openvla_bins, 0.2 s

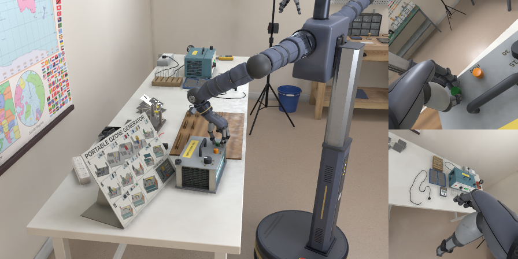R 562 -692 2346, 0 91 42, -83 -23 51, 96, tips 15 -12 123, 21 106 124, 4 106 125, -13 107 122, -28 104 102. L 101 54 1724, 0 91 42, -95 -13 29, 14, tips 15 -32 124, 23 -60 125, 6 -63 126, -10 -41 58, -21 -40 52. Base. Camera 909, 0 -91 -42

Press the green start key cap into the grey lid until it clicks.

128 128 128 128 128 128 255 128 128 128 128 128 128 128 128 128 128 128 128 128 128 128 128 128 128 128 128 128 0 127 135 130 129 124 129 128 123 130 128 129 129 128 129 128 128 128 128
